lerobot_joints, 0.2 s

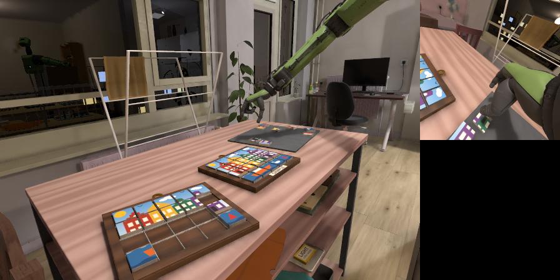R joints -42 74 82 0 99, 364 -570 118, 21 13 -97, 90 -42 14, 34, tips 15 13 125, 15 80 125, 6 43 74, -10 40 66. Torso joints 893. Base. Camera 685 418 335, -13 -95 -29, -99 15 -5
{"j1.pos": -41.9, "j2.pos": 74.4, "j3.pos": 81.6, "j4.pos": -0.4, "j5.pos": 99.3, "grip.pos": 35, "thumb_x.pos": 15.1, "thumb_y.pos": 12.6, "thumb_z.pos": 124.6, "index_x.pos": 14.6, "index_y.pos": 80.1, "index_z.pos": 125.5, "middle_x.pos": 5.7, "middle_y.pos": 43.2, "middle_z.pos": 74.1, "ring_x.pos": -9.8, "ring_y.pos": 40.3, "ring_z.pos": 65.6, "t1.pos": 892.6, "forward.pos": 0.0, "left.pos": 0.0, "turn_left.pos": 0.0}

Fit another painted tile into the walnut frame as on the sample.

{"j1.pos": -41.9, "j2.pos": 74.6, "j3.pos": 81.8, "j4.pos": -0.6, "j5.pos": 99.3, "grip.pos": 36, "thumb_x.pos": 15.2, "thumb_y.pos": 13.0, "thumb_z.pos": 124.6, "index_x.pos": 14.6, "index_y.pos": 79.5, "index_z.pos": 125.5, "middle_x.pos": 5.7, "middle_y.pos": 43.2, "middle_z.pos": 74.2, "ring_x.pos": -9.8, "ring_y.pos": 40.3, "ring_z.pos": 65.7, "t1.pos": 892.6, "forward.pos": 0.0, "left.pos": 0.0, "turn_left.pos": -1.9}
